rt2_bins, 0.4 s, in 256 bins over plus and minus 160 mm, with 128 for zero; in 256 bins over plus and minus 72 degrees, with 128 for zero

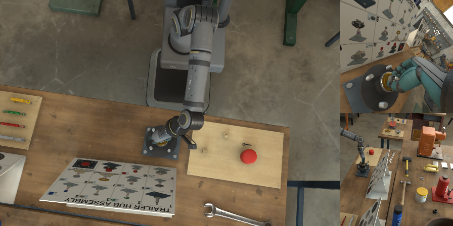R 540 -62 122, 0 2 -100, 29 -96 -2, 17, tips 15 23 104, 17 53 105, 3 53 105. Base. Camera 685 -26 1172, -23 -1 -97, -8 100 1

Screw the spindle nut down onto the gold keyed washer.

0 128 128 128 128 128 81 200 129 115 132 129 140 132 128 136 131 128 128 128
